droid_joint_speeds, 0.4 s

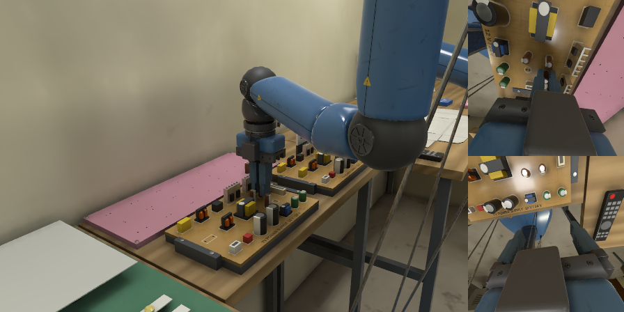R joints 13 -32 137 0 -105 -13, 230 -250 93, 0 0 -100, 0 -100 0, 94. L joints -24 -6 107 0 -101 114, 370 87 32, 0 0 -100, 100 0 0, 11. Torso joints 744. Camera -67 723 382, 59 -74 -34, -79 -61 -4

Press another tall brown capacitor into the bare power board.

[0.00, 0.01, -0.01, 0.00, 0.00, 0.00, 0.00, 0.00, 0.00, -0.07, 0.00, 0.07, 0.00, 0.94, 0.000]
